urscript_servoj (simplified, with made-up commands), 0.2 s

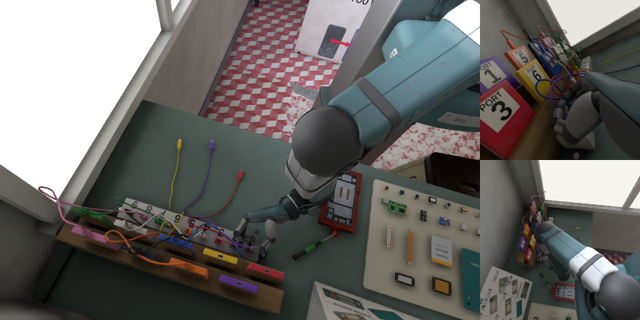R joints 59 103 102 -103 80, 313 -355 858, 90 -35 -27, -36 -93 1, 0, tips 19 38 105, 19 53 108, 7 44 67. Torso joints 864. Base. Camera 437 -427 1599, -45 7 -89, 1 100 7
servoj([1.0336, 1.7937, 1.7883, -1.7983, 1.3951])
rq_move(255)
set_thumb([0.019, 0.038, 0.105])
set_index([0.019, 0.053, 0.108])
set_middle([0.007, 0.044, 0.067])
set_torso([0.864])
set_base([0.000, 0.000, 0.0000])

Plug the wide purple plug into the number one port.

servoj([1.0326, 1.8010, 1.7848, -1.7896, 1.3975])
set_thumb([0.018, 0.044, 0.102])
set_index([0.020, 0.047, 0.104])
set_middle([0.007, 0.044, 0.068])
set_torso([0.862])
set_base([0.000, 0.000, -0.0001])
